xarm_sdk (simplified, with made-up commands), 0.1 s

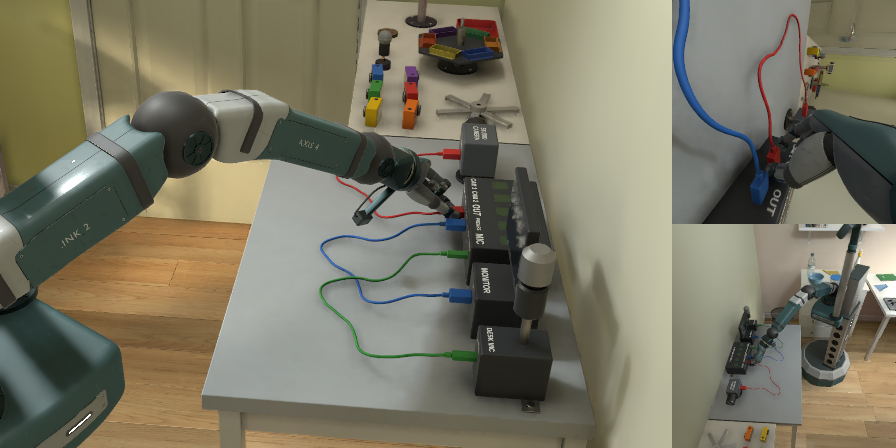R 236 813 50, 64 44 -63, -59 81 -2, 7, tips 19 31 124, 23 60 125, 7 46 62. Base. Camera 781 -326 796, -48 70 -53, 82 58 3
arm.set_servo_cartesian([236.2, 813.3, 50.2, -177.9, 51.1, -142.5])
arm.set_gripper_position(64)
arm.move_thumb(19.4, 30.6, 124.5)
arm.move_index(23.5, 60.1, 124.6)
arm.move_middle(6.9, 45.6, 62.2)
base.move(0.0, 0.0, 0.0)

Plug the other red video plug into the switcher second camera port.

arm.set_servo_cartesian([244.4, 817.2, 49.0, -177.3, 51.2, -142.1])
arm.set_gripper_position(0)
arm.move_thumb(18.4, 57.6, 113.5)
arm.move_index(19.6, 37.6, 114.8)
base.move(-0.2, 0.0, 0.1)
